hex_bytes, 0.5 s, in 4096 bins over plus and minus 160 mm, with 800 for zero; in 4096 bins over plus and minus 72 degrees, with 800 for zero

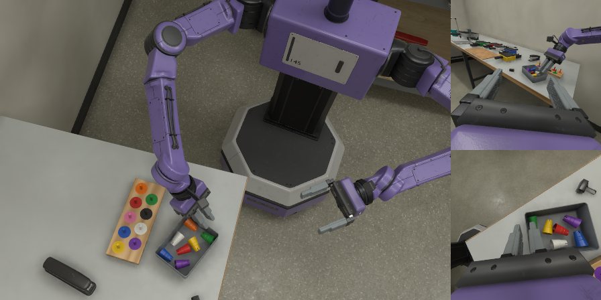R 52 1448 467, 46 82 -34, -60 0 -80, 18. L 327 1355 466, -92 7 -38, -37 5 93, 94. Camera 1530, 7 90 42, 100 -7 0

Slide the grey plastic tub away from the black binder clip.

75C80F8E3800800800CEC800800800800800800000
